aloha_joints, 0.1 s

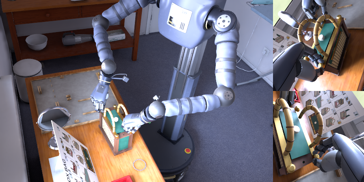R joints 50 32 -80 91 28 -51 49, 554 -77 146, 0 0 -100, 92 38 0, 7, tips 15 36 124, 25 57 125, 6 58 125, -10 40 59, -21 39 53. L joints 37 33 -52 82 67 -53 -33, 547 124 146, 0 0 -100, -47 88 0, 8, tips 15 -36 124, 24 -59 125, 7 -58 125, -10 -43 56, -22 -41 51. Torso joints 899. Base. Camera 1247 684 1202, -58 -46 -67, -68 73 9
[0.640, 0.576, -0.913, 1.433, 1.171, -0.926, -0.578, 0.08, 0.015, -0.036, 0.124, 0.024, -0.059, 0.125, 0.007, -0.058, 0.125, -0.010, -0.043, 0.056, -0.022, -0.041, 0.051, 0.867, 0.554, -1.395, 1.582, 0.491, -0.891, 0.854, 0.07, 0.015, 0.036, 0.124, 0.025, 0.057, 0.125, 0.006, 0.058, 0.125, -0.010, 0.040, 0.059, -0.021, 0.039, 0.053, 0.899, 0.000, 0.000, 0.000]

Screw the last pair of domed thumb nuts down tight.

[0.641, 0.578, -0.913, 1.437, 1.171, -0.929, -0.574, 0.00, 0.017, -0.058, 0.115, 0.021, -0.047, 0.120, 0.006, -0.047, 0.119, -0.011, -0.043, 0.056, -0.021, -0.041, 0.052, 0.824, 0.517, -1.347, 1.597, 0.381, -1.021, 1.019, 0.00, 0.018, 0.064, 0.111, 0.021, 0.044, 0.119, 0.005, 0.043, 0.118, -0.010, 0.041, 0.058, -0.021, 0.040, 0.052, 0.899, 0.000, 0.000, 0.000]
